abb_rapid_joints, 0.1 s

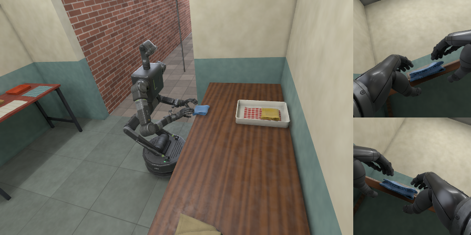R joints 29 39 -91 111 -87 -71 124, 383 -44 5, 84 39 -38, 41 0 91, 68, tips 15 5 125, 21 88 126, 4 88 125, -13 89 122, -27 90 109. L joints -25 -5 -11 111 -35 24 36, 383 54 7, 84 -39 -37, -40 -1 -92, 69, tips 15 -5 124, 21 -88 125, 4 -89 125, -13 -89 122, -27 -90 109. Torso joints 253. Base. Camera 826 -1386 986, -33 75 -58, 94 31 -13
T_ROB_R: MoveAbsJ [28.9,39.4,-91.2,111.0,-87.4,-70.6,123.8], vmax, fine, tool0;
T_ROB_R: g_MoveTo 68.3;
T_ROB_R: Set_thumb [14.9,5.0,124.6];
T_ROB_R: Set_index [21.2,88.3,125.8];
T_ROB_R: Set_middle [4.2,88.4,125.4];
T_ROB_R: Set_ring [-13.0,88.8,121.7];
T_ROB_R: Set_little [-27.4,90.0,108.9];
T_ROB_L: MoveAbsJ [-25.0,-4.8,-11.0,111.5,-35.0,23.9,36.0], vmax, fine, tool0;
T_ROB_L: g_MoveTo 68.7;
T_ROB_L: Set_thumb [14.8,-4.8,124.5];
T_ROB_L: Set_index [21.0,-88.5,125.3];
T_ROB_L: Set_middle [3.8,-88.7,125.5];
T_ROB_L: Set_ring [-12.5,-89.0,121.6];
T_ROB_L: Set_little [-27.5,-89.7,109.0];
Set_torso [252.6];
Set_base [0.0,0.0,0.0];

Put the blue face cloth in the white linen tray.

T_ROB_R: MoveAbsJ [29.4,39.3,-90.9,110.4,-86.9,-70.0,124.4], vmax, fine, tool0;
T_ROB_R: g_MoveTo 68.6;
T_ROB_R: Set_thumb [15.0,5.5,124.6];
T_ROB_R: Set_index [21.2,88.0,125.8];
T_ROB_R: Set_middle [4.2,88.2,125.4];
T_ROB_R: Set_ring [-12.9,88.1,121.7];
T_ROB_R: Set_little [-27.6,90.7,108.8];
T_ROB_L: MoveAbsJ [-23.7,-3.8,-11.8,110.6,-32.1,22.9,33.8], vmax, fine, tool0;
T_ROB_L: g_MoveTo 69.0;
T_ROB_L: Set_thumb [14.8,-5.2,124.5];
T_ROB_L: Set_index [21.0,-88.3,125.3];
T_ROB_L: Set_middle [3.8,-89.1,125.5];
T_ROB_L: Set_ring [-12.5,-88.9,121.6];
T_ROB_L: Set_little [-27.7,-91.0,109.0];
Set_torso [253.7];
Set_base [0.1,0.0,0.0];
